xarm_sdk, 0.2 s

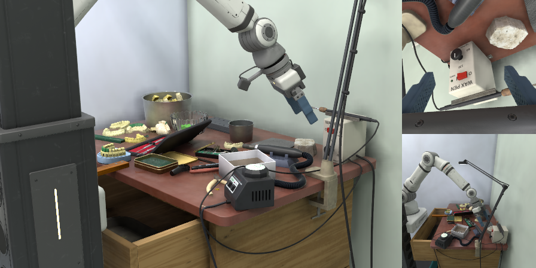R -106 -672 125, -21 -48 -85, 91 -42 1, 90. Base. Camera -1097 339 469, 78 -56 -27, -58 -81 -2
arm.set_servo_cartesian([-106.5, -672.0, 124.6, 179.6, 31.5, 65.2])
arm.set_gripper_position(692)
base.move(0.0, 0.0, 0.0)

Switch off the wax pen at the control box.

arm.set_servo_cartesian([-106.9, -669.4, 127.4, 179.7, 31.4, 65.3])
base.move(0.1, 0.0, 0.0)
